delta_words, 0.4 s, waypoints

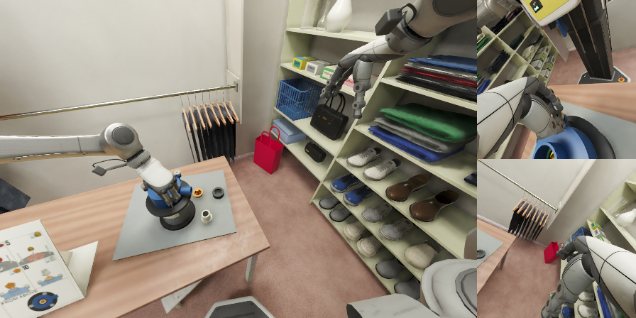R 261 172 400, 0 100 0, -13 0 99, 104, tips 9 -10 133, 25 112 135, 7 113 135, -11 113 131. L -246 468 309, -4 100 7, -89 -7 45, 20, tips 16 -33 134, 26 -68 136, 6 -70 135, -11 -43 71. Base. Camera 699, 0 68 73, 100 0 0

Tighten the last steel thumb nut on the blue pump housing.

R right 0 tipaway 0 L away 2 tipnear 2 cw 50 tipleft 4 close 20t504465484i497519493m499520491r500500498 B500500500
